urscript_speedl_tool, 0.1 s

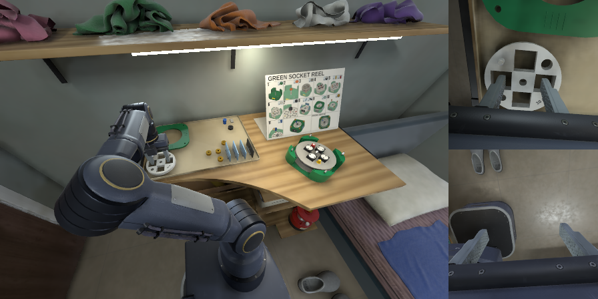R 420 466 -350, 0 100 0, 20 0 -98, 110. L -270 492 398, 0 100 0, 97 0 23, 54. Base. Head 78 47. Camera 1309, 0 73 68, 100 0 0

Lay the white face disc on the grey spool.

speedl(in_tool([0.000, 0.000, 0.000, 0.00, 0.00, 0.00]), a=5) # right
rq_move(0) # right
speedl(in_tool([0.000, 0.000, 0.000, 0.00, 0.00, 0.00]), a=5) # left
rq_move(131) # left
set_base([0.000, 0.000, 0.00])
set_head([0.00, 0.00])
